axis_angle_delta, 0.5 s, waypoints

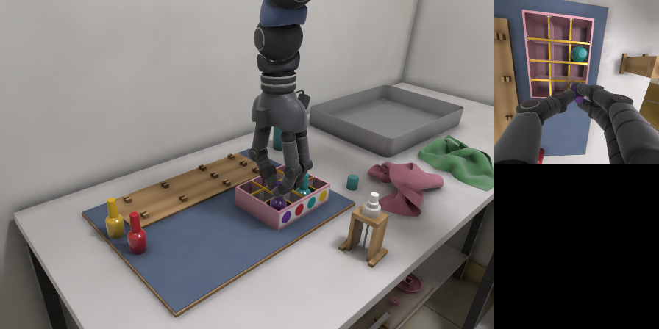R 647 38 97, -9 -3 -100, -92 -38 9, 3, tips 0 -14 176, 15 9 178, -15 12 179. Camera 65 333 486, 82 -32 -48, -35 -93 3

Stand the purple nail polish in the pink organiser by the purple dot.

position: 0.0 0.0 -0.9; gripper: 0.0; thumb: 0.0 0.4 -0.2; index: 0.0 -0.2 -0.1; middle: 0.0 -0.4 -0.1
